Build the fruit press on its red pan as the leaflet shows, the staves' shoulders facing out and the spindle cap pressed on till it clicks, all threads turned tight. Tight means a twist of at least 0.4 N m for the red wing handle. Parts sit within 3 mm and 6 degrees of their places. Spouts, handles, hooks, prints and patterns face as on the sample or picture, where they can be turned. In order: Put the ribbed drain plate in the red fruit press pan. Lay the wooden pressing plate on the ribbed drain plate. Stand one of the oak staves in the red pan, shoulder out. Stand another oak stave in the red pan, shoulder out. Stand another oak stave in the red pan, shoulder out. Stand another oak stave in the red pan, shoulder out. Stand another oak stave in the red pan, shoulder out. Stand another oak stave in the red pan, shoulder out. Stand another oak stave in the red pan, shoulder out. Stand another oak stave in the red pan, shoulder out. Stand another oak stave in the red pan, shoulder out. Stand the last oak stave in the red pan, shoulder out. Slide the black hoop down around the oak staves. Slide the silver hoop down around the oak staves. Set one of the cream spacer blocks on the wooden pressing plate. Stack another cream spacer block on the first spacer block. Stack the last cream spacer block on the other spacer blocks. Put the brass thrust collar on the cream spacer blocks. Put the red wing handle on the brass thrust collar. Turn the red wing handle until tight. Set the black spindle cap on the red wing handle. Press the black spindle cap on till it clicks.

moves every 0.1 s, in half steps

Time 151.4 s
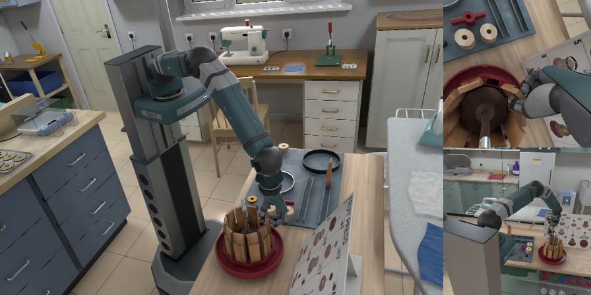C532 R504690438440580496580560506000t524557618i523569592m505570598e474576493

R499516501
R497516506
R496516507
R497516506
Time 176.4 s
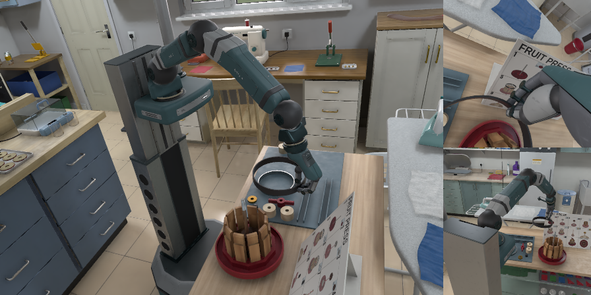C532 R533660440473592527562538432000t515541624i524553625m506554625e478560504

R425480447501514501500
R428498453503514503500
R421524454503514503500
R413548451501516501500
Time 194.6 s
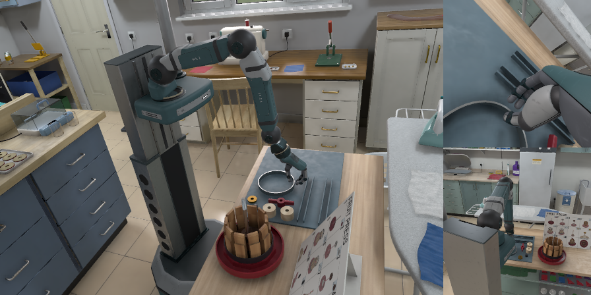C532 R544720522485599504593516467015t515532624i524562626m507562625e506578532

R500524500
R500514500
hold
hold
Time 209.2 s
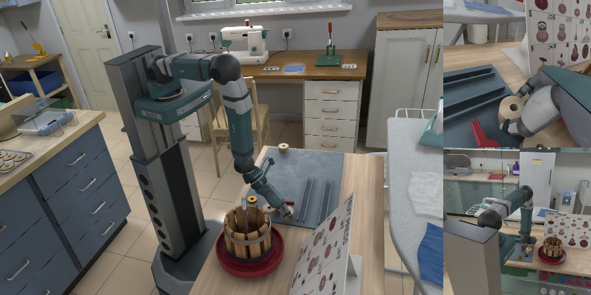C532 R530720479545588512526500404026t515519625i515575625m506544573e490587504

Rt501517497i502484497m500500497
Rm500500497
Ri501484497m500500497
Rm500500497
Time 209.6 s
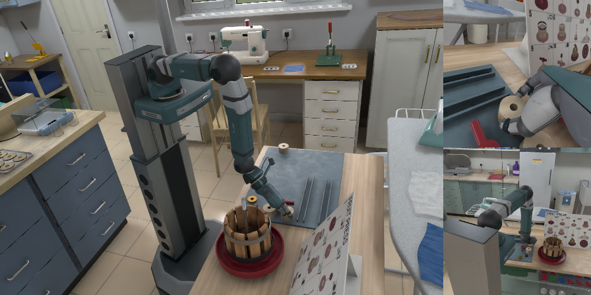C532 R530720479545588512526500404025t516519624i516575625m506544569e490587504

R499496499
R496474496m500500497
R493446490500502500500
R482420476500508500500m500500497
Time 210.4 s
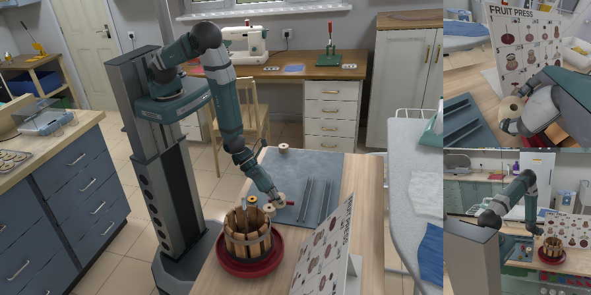C532 R520690467547588507515500401025t516519624i515575625m506544563e479561504

R449396446500516500500
R447398446500516500500
R442398445501516501500
R438404446501516501500
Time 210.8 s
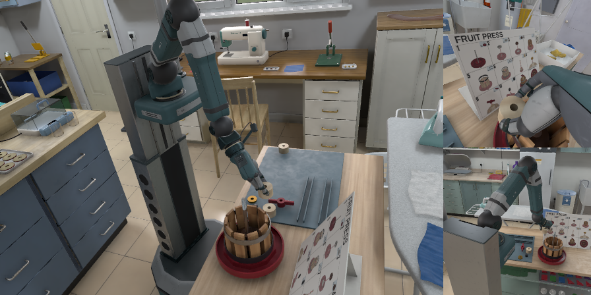C532 R509667455547588501502500400026t516519625i515575625m506545563e464542508

R435414446500518500500
R438440452500516500500
R444468457500514500500
R452496466500512500500
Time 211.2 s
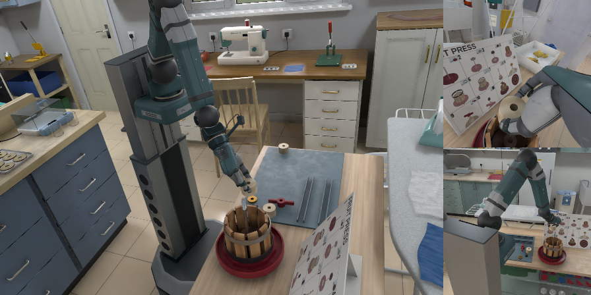C532 R496657445547588496491500400025t516519625i515575625m506545563e454533512

R461512472500510500500
R475514483
hold
R496500499499500501500
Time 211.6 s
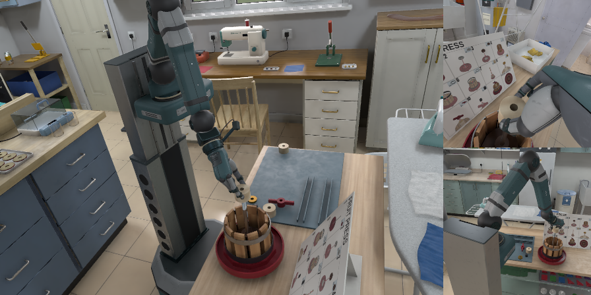C532 R492659442547588494487500401025t516519624i515575625m506545563e452535510

hold
hold
R500508500
R500516503499498501500
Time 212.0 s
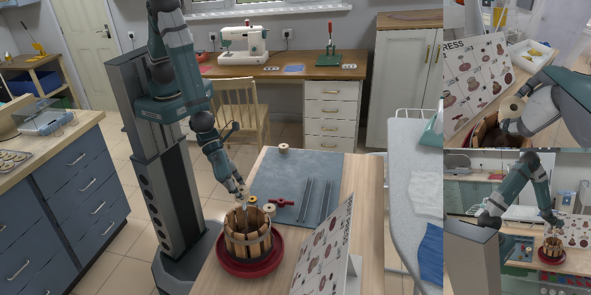C532 R492660442546588494488500401025t516519625i515575625m506545563e452535509

R500518503
R500520500
R500536500
R500554500
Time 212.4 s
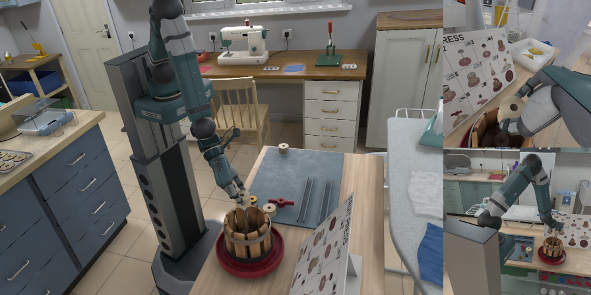C532 R492666442546589494488499401026t516519625i515574625m506545563e454539506

R500570500
R500580500
R499584501
R499584501
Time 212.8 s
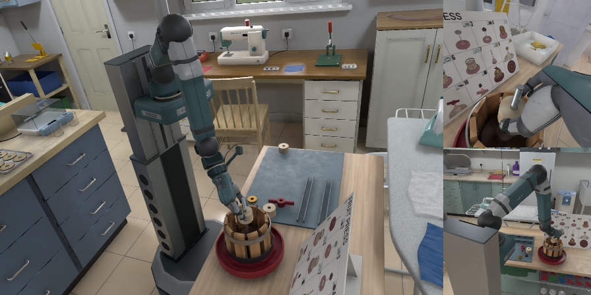C532 R492683442546589494488499401025t516519625i515574625m506545563e458552497

R499578499
R499568499
R497548500
R499528501t499516497
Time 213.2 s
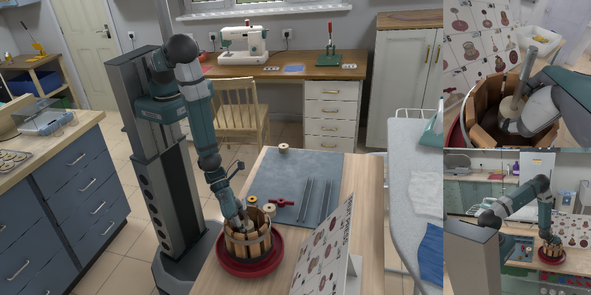C532 R492696442546589494488499401026t516519625i515574625m506545563e461564490

R499512501
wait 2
R500502500t500508499i501492499
Rt499500500i499500500
Rt500498500i500502500
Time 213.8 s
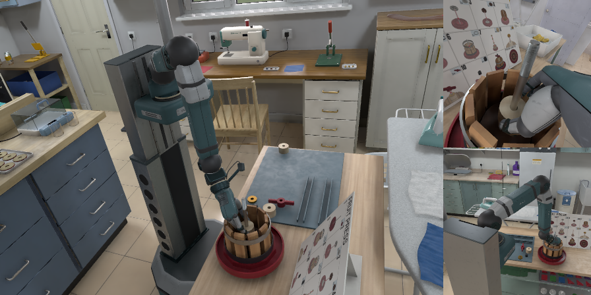C532 R492697442546589494488499401027t515518625i515576625m506545563e461566490

Rt500496500i500504500
hold
hold
Rm500499505
Rm500500506
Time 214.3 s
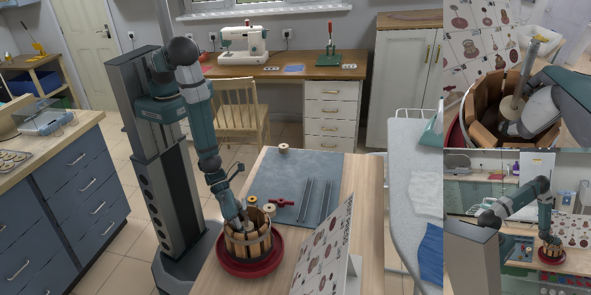C532 R492698442546589494488499401032t515515625i515579625m506544564e461566490

Rm500500506
Rm500500506
Rm500499505
hold
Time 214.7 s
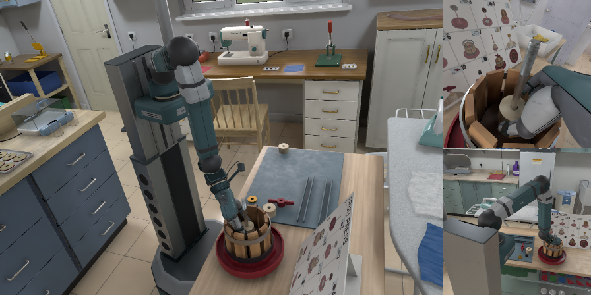C532 R492697442546589494488499401032t515515625i515579625m506544572e461566490

hold
R500476500t500497500i500503500m500500501
R500452500
R500438500
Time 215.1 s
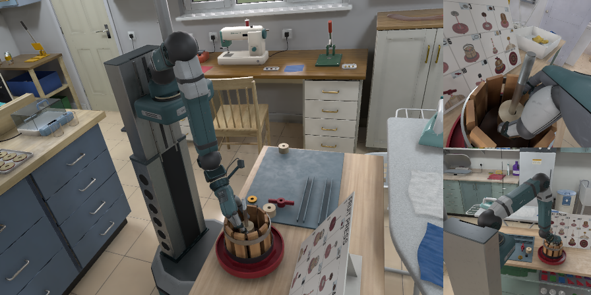C532 R492692442546589494488499401035t515513625i515581625m506543574e460562491

R499434501
R504420504500498500500
R508408509
R508402514500496500500
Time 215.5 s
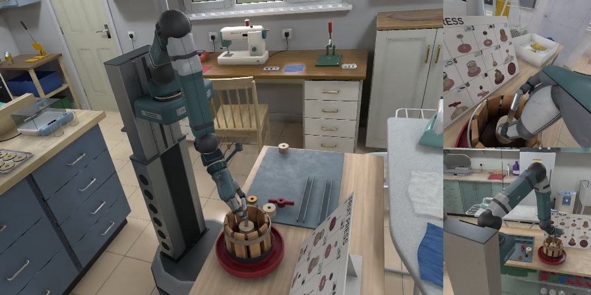C532 R492676443546589494489499401036t515512625i515582625m506543574e457547500

R511406520500496500500
R521434533500492500500
R529466547500490500500
R532502552503490500500
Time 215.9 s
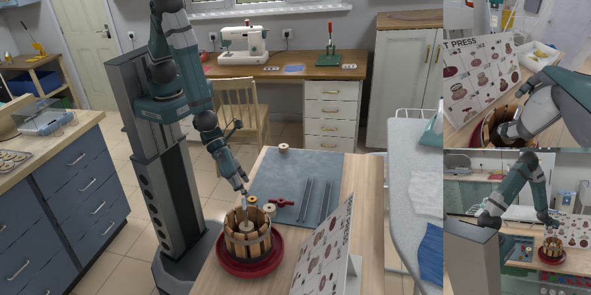C532 R495661449546589495493498400036t515512625i515582625m506543574e455535511

R532530552501490499500
R534562560500488500500
R535584569500486500500
R532594575500484500500
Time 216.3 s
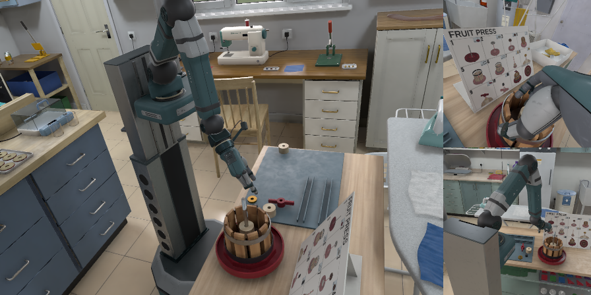C532 R503673463546589501503499400036t515512625i515582625m506543574e463542508

R528590571501486499500
R522586560501488499500
R517582548501490499500
R512590544500492500500
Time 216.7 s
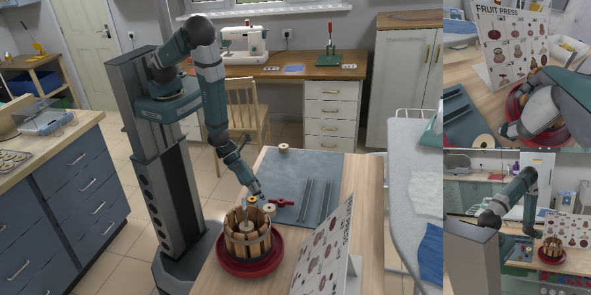C532 R507691476546588505512500401036t515512625i515582625m506543574e475558503

R511600542500492500500
R510586535500494500500
R507560524500496500500
R501530513500498500500
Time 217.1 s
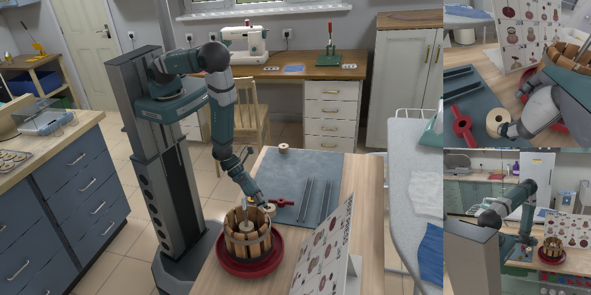C532 R509709483546588508517500401036t515512625i515582625m506543574e483577500

hold
hold
R500500500
R501502501
R511514503500498500500
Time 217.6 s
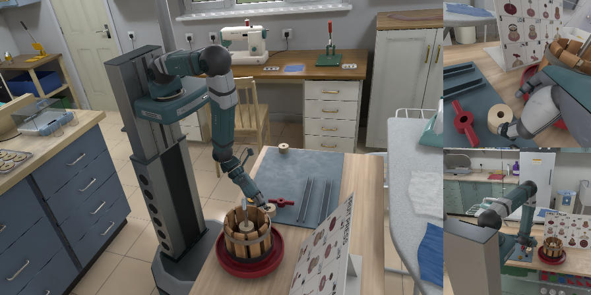C532 R509711484546588508518500402036t515512625i515582625m506543574e484578500

R520526503500496500500
R521534504500496500500
R517534503500496500500
R510526501
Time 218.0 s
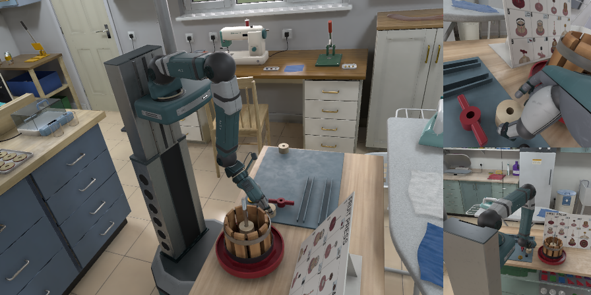C532 R513717485546588510521500402036t515512625i515582625m506543574e486585501

R503518500
R500510500
R500504500
hold
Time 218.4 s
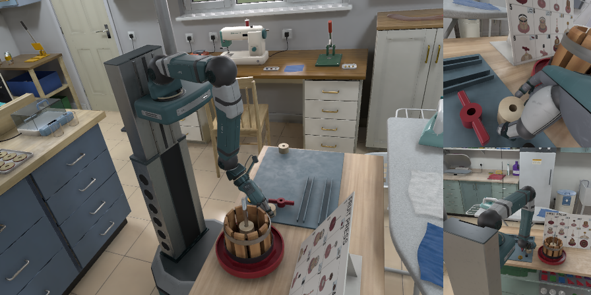C532 R514720485546588510521500402036t515512625i515582625m506543574e487587500

hold
Rt500505500i500495500
hold
Rt500505500i500495500
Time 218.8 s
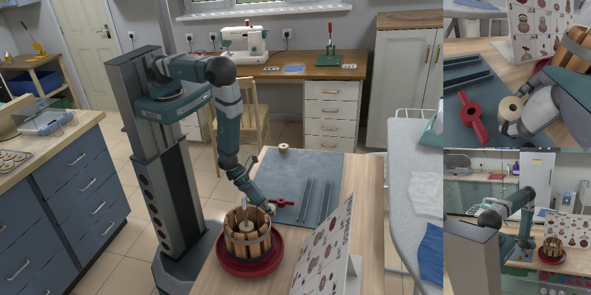C532 R514720485546588510521500402030t515516625i515578625m506543574e487587500

Rt500504500i500495500
Rt500504500i500495500
Rt500504500i500495500
Rt500503499i500497499
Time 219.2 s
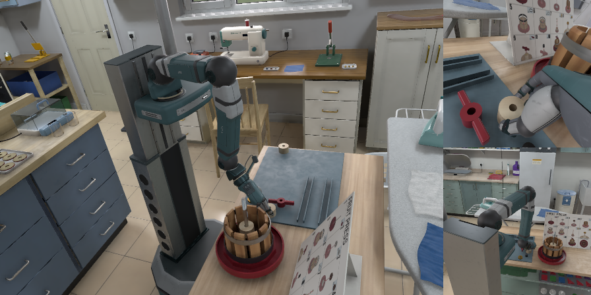C532 R514720485546588510521500402027t515518625i515575626m506543574e487587500

Rt500509498i501491498m500500497
Rt501515497i502486497
Rt501516497i502485497m500500497
Rt501516497i502484497m500500497
Rm500500497
Rm500500497
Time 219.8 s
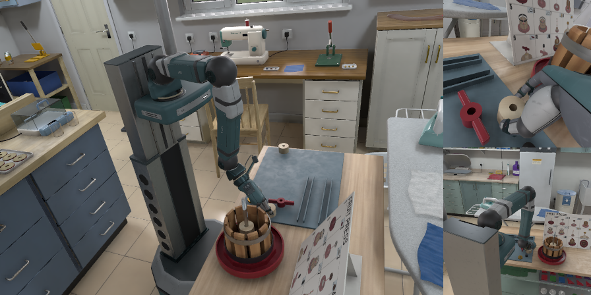C532 R514720485546588510521500402025t515519624i516573625m506543570e487587500

Ri501485497m500500497
hold
R500496500m500500497
R500474497
R497448492500502500500
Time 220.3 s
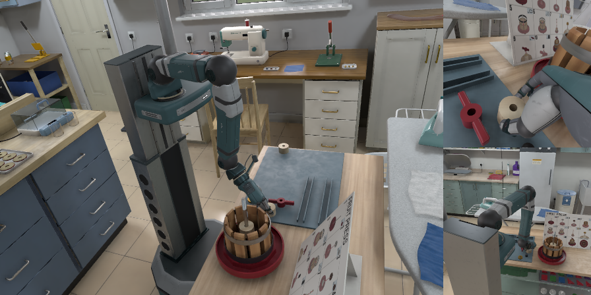C532 R514718485546588510521500402025t515519624i515573625m506543565e487585501

R493420476500506500500m500501498
R487400462500508500500
R483392452500510500500
R480390449501512501500
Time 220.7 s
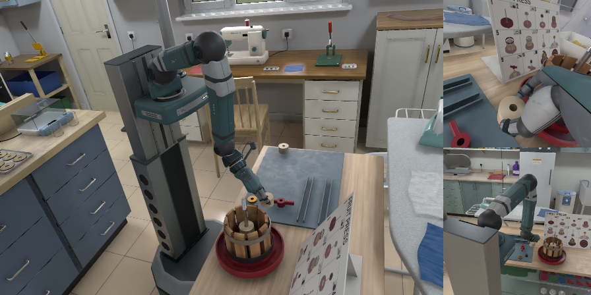C532 R512701479546588507516500401025t515519624i515573625m506544563e479565502

R479392445501512501500
R475392440500514500500
R469396438500514500500
R465402433500514500500
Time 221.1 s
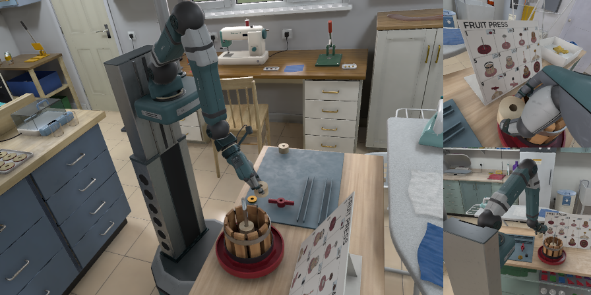C532 R506675465547588503505500400025t515519624i515573625m506544563e466544508

R462408431500516500500
R459416430500516500500
R458442435500514500500
R459468442500514500500
